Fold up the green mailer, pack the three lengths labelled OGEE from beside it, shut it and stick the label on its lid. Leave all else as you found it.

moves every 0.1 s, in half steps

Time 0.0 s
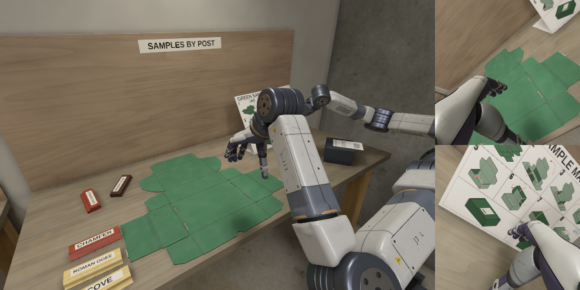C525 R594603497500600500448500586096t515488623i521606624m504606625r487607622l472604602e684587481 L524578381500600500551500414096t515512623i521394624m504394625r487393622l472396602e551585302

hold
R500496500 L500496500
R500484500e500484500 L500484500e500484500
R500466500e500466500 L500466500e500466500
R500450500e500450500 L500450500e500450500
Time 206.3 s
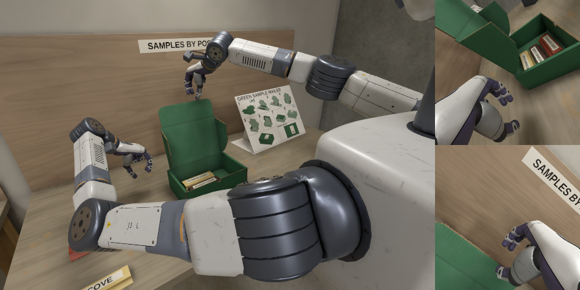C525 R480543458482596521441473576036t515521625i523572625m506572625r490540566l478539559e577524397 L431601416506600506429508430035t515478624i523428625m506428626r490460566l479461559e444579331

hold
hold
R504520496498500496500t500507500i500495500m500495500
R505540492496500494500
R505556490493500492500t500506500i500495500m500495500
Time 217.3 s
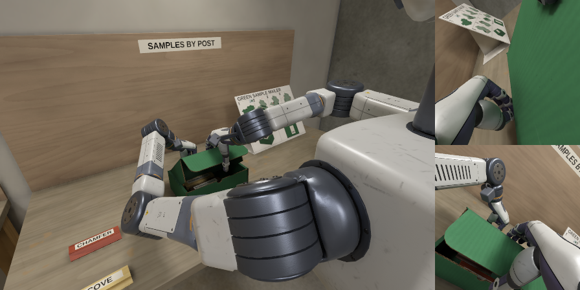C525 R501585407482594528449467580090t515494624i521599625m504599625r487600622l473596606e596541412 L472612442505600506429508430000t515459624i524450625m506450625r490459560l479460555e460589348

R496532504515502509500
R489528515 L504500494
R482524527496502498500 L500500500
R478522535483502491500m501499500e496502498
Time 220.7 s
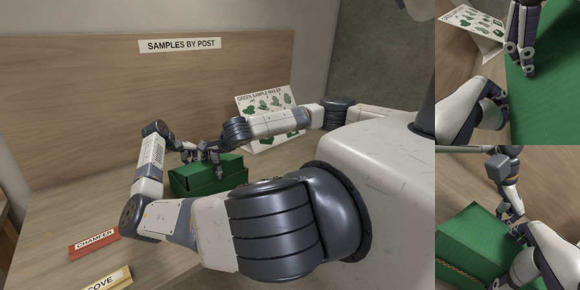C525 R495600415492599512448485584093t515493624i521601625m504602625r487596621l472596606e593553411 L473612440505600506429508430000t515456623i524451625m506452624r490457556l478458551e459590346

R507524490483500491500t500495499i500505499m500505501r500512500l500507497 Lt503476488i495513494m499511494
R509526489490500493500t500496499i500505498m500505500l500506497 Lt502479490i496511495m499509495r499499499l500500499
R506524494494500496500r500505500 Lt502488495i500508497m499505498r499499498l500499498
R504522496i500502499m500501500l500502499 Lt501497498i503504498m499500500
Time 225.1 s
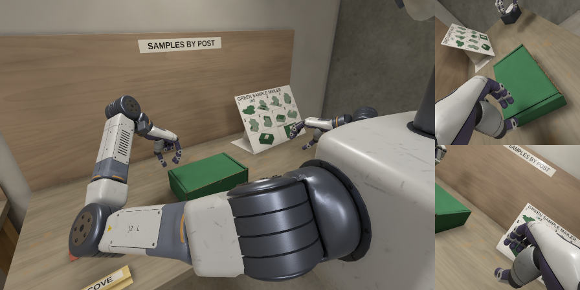C525 R583589441457585529437448558045t515517625i521577625m504577625r488578622l473579609e687589375 L460588410500600500419500442024t515473625i524433625m506434625r490460566l479461560e445581330

R602506521509492511500
R583504517507494510500
R573504515507494508500e548406461
R569504516507496508500e532436464
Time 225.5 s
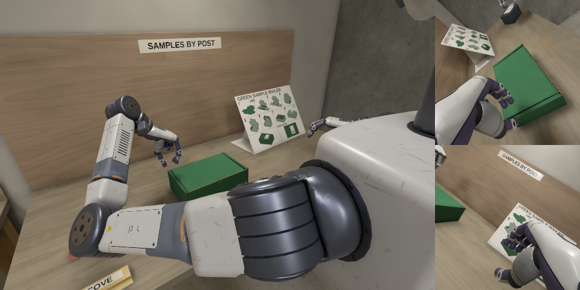C525 R600590444450581532437441551045t515517625i521577625m504577625r488578622l473579609e702569364 L460588410500600500419500442024t515473625i524433625m506434625r490460566l479461560e445581330

R563506516505496508500e520484463
R561504512505496508500e505544458
R565504512507494508500
R585506517508494507500
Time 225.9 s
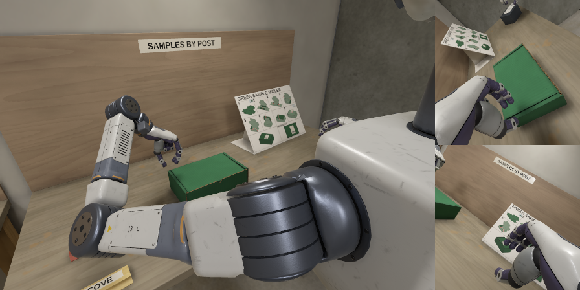C525 R612590446446577533439436547045t515517625i521577625m504577625r488578622l473579609e703573356 L460588410500600500419500442024t515473625i524433625m506434625r490460566l479461560e445581330

R608508521509492509500
R622510522509490511500e466592466
R622510522511490513500e469566486
R622508524513490513500e474542504
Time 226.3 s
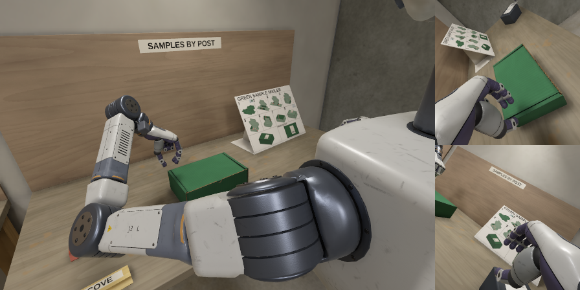C525 R634592450438571535442429540045t515517625i521577625m504577625r488578622l473579609e697592349 L460588410500600500419500442024t515473625i524433625m506434625r490460566l479461560e445581330

R620510526511490511500e479526519
R622508526511490511500e484508533
R618508526511490511500e487498545
R602506521509492509500e491488547
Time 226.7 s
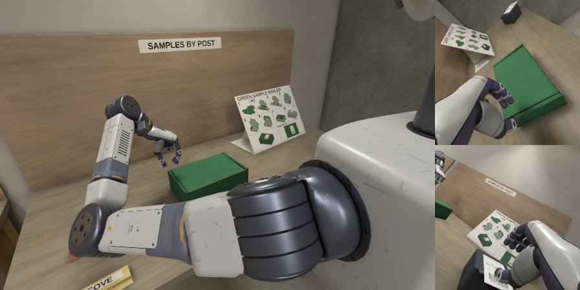C525 R656593454431562536446422530045t515517625i521577625m504577625r488578622l473579609e694595354 L460588410500600500419500442024t515473625i524433625m506434625r490460566l479461560e445581330

R577506517507492508500e495484542
R545502511e498486528
hold
hold
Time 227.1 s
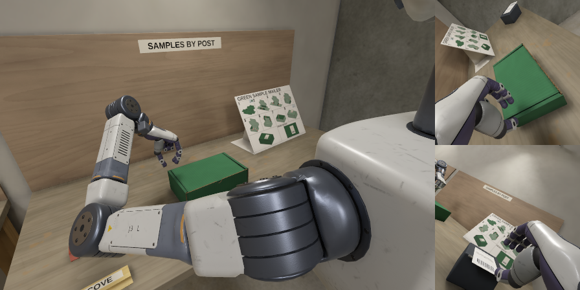C525 R667594456427558536448419526045t515517625i521577625m504577625r488578622l473579609e693593360 L460588410500600500419500442024t515473625i524433625m506434625r490460566l479461560e445581330

hold
hold
hold
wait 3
R498512500502500504500t500505500i500495500m500495500r500495500l500495500
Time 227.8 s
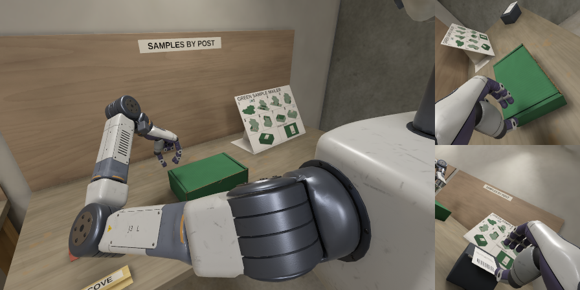C525 R667594456427559536447419526045t515517625i521577625m504577625r488578622l473579609e693593360 L460588410500600500419500442024t515473625i524433625m506434625r490460566l479461560e445581330

R496526500505500508500
R492544503505500514500t500505500i500495500m500495500r500495500l500495500
R490550503507500518500t500505500i500495500m500495500r500495500l500495500
R482554505507498520500t500504500i500495500m500495500r500495500l500495500
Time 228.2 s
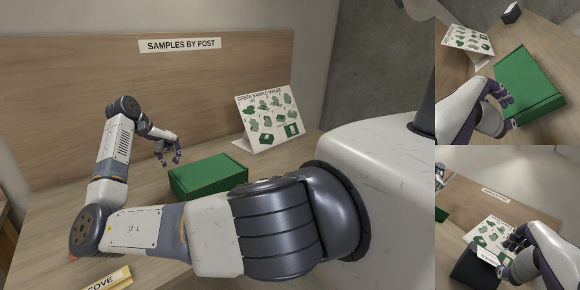C525 R666600457423552538454415523033t515523625i521571625m504571625r488571622l473573609e689598361 L460588410500600500419500442024t515473625i524433625m506434625r490460566l479461560e445581330

R474548508509498517500t500505500i500495500m500495500r500495500l500495500
R463536514t500505500i500495500m500495500r500495500l500495500
R455520519502500504500t500505500i500495500m500495500r500495500l500495500 L500500500
R459506519t500505500i500495500m500495500r500495500l500495500
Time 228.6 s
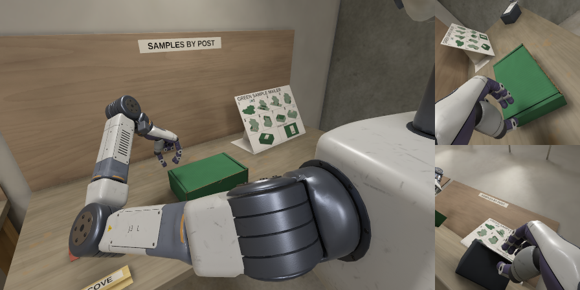C525 R659607459419544539460410519020t515529625i521564625m504564625r488564622l472566609e682604364 L460588410500600500419500442024t515473625i524433625m506434625r490460566l479461560e445581330

R467502514t500505500i500495500m500495500r500495500l500495500e492504507
R483500509t500505500i500495500m500495500r500495500l500495500
Rt500505500i500495500m500495500r500495500l500495500
R500500500t500505500i500494500m500495500r500495500l500495500
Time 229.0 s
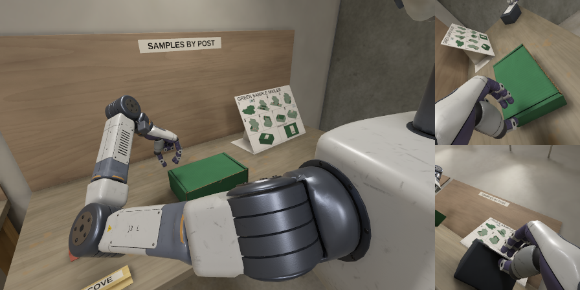C525 R655607461419544539460410519008t515535625i521558626m504558626r488558622l472560609e681605365 L460588410500600500419500442024t515473625i524433625m506434625r490460566l479461560e445581330

Rt500505500i500494500m500495500r500494500l500495500
Rt500505500i500494500m500495500r500494500l500495500
Rt500503499i500498499m500499499r500495500l500495500
Rt501509497i500494498m500497498r500498499l500495500 L500500500
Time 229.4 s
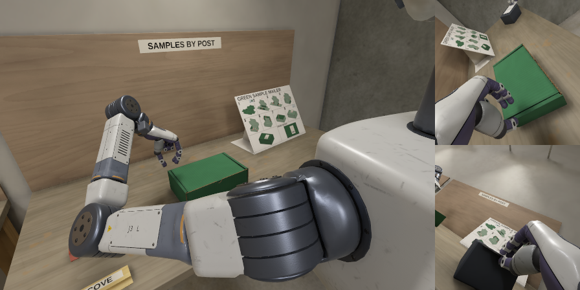C525 R655607461419544539460410519002t515538625i521554627m504555626r487552623l472553609e681605365 L460588410500600500419500442024t515473625i524433625m506434625r490460566l479461560e445581330

Rt502517493i499491496m500495497r500496498
Rt502522490i499489494m500494497r501496498
Rt502521491
Rt502519492i499488494
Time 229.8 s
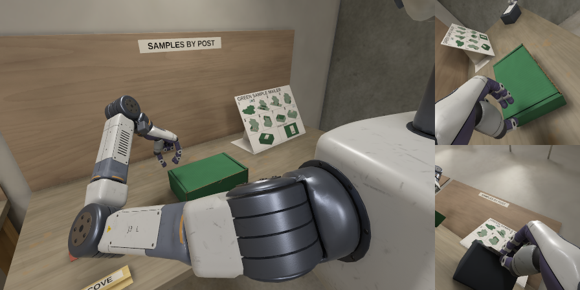C525 R655607461419544539461410519000t515541623i521553626m504554625r487552622l472550609e681605365 L460588410500600500419500442024t515473625i524433625m506434625r490460566l479461560e445581330

hold
R504502500i500488495
R506496498
R508490497
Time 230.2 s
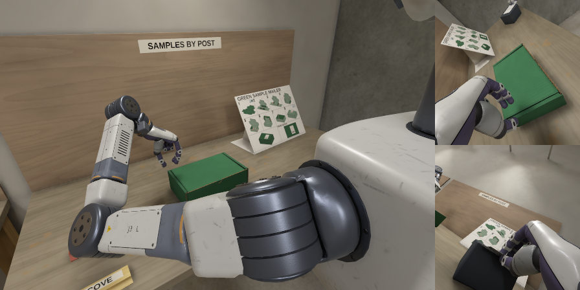C525 R655606461419544539460410519000t515541623i521553625m504553625r488552622l472550609e681605365 L460588410500600500419500442024t515473625i524433625m506434625r490460566l479461560e445581330

R510482495
R512472495
R512458495
R504428498500504500500
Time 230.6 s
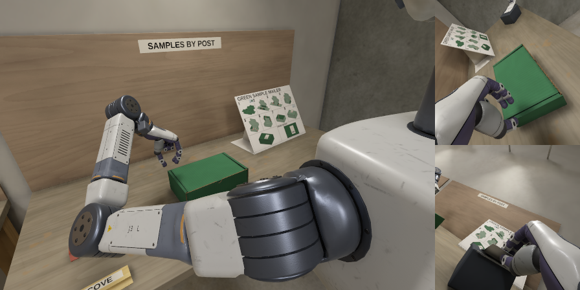C525 R657602460419544539460410519000t515543623i522553625m504553625r488549621l472550609e683603364 L460588410500600500419500442024t515473625i524433625m506434625r490460566l479461560e445581330

R492402497500510500500t502516494i498488495e530482472
R459404487500512500500e525494458
R426426477500514500500e515508451
R398460469500512502500e499526450
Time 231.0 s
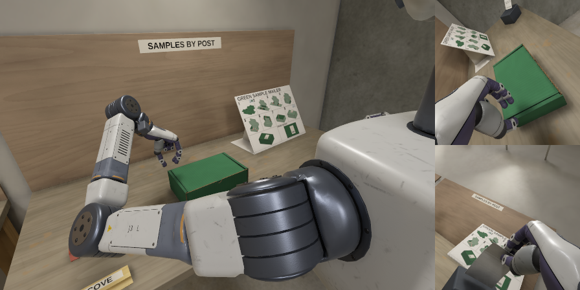C525 R650585459422545544461411522000t515543623i520553625m504553625r488548621l472550609e687602357 L460588410500600500419500442024t515473625i524433625m506434625r490460566l479461560e445581330

R386482467500512502500e491532452
R380496466500510502500e487532459
R378498466500510500500e488526467
R382500466502510500500e490518475
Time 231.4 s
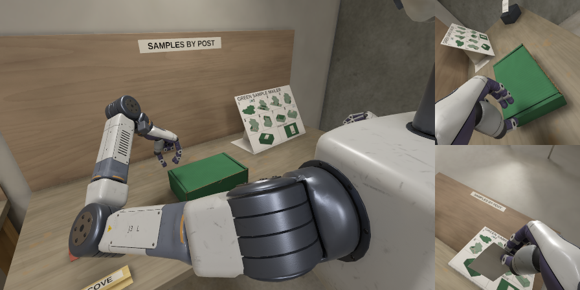C525 R628583453426544550463410525000t515543623i520553625m504553625r488548620l472550609e686607349 L460588410500600500419500442024t515473625i524433625m506434625r490460566l479461560e445581330

R382500466502510500500e495510482
R382500466500510500500e502498494 L500500500
R380500468500512500500e513484509
R382500468500512500500e526462530
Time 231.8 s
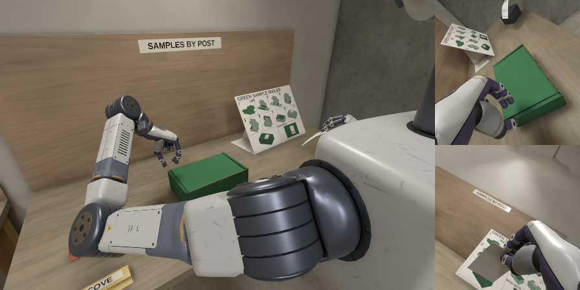C525 R605583447429545555465410527000t515543623i520553625m504553625r488548620l472550609e686607348 L460588410500600500419500442024t515473625i524433625m506434625r490460566l479461560e445581330

R386498467500510502500e542430557
R394496469500508502500e543404583
R404500472500508500500
R410502476500510500500
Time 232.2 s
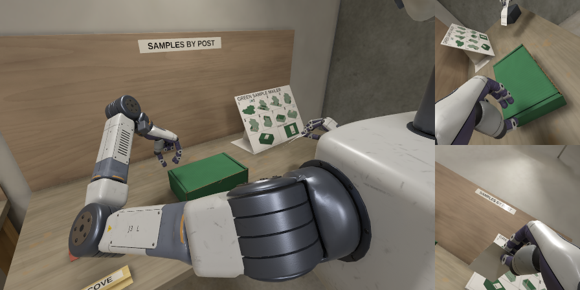C525 R585582442432544559467410529000t515543623i520553625m504553625r488548620l472550609e693592362 L460588410500600500419500442024t515473625i524433625m506434625r490460566l479461560e445581330

R402504472500510500500
R388504467500510500500
R379504464500510498500t503515493i500486494m501494497e407554574
R377502464500510498500e388566565
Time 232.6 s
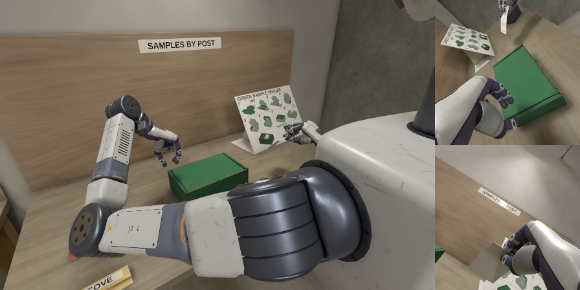C525 R565582437437543564470410531000t515543623i521553625m504553625r488548620l472550609e682593378 L460588410500600500419500442024t515473625i524433625m506434625r490460566l479461560e445581330

R380500466500510498500e377568554
R380498466500510500500
R380500466500510500500
R380500466500510500500
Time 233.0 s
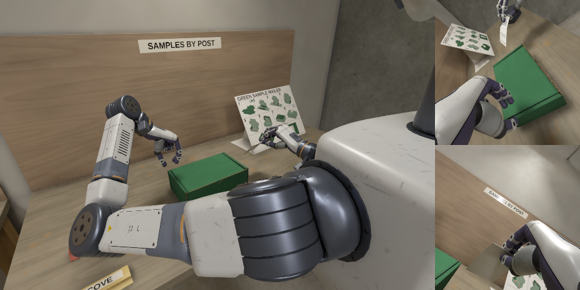C525 R542583431441544568472410533000t516543623i522552625m505553625r488548620l472550609e658606387 L460588410500600500419500442024t515473625i524433625m506434625r490460566l479461560e445581330

R380500466500510500500
R379500464500510500500
R379498464500510500500
R379498464500510500500
